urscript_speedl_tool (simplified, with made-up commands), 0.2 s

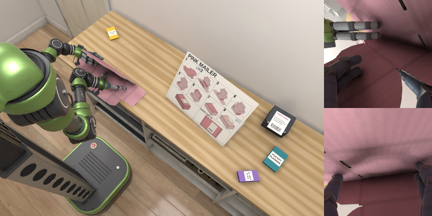R -278 1097 759, 42 69 58, -78 -5 62, 126, tips 0 -74 146, 12 74 146, -12 74 147. L -373 1034 865, 92 25 -31, 13 53 84, 58, tips 0 37 146, 12 -37 147, -12 -38 146. Base. Camera 1117, 0 88 47, 100 0 0

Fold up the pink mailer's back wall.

right: speedl(in_tool([0.000, 0.000, 0.000, 0.00, 0.00, 0.00]), a=5)
right: rq_move(21)
right: set_thumb([0.000, 0.000, 0.000])
right: set_index([0.000, 0.000, 0.000])
right: set_middle([0.000, 0.000, 0.000])
left: speedl(in_tool([0.000, 0.000, 0.000, 0.00, 0.00, 0.00]), a=5)
left: rq_move(142)
left: set_thumb([0.000, 0.000, 0.000])
left: set_index([0.000, 0.000, 0.000])
left: set_middle([0.000, 0.000, 0.000])
set_base([0.000, 0.000, 0.00])
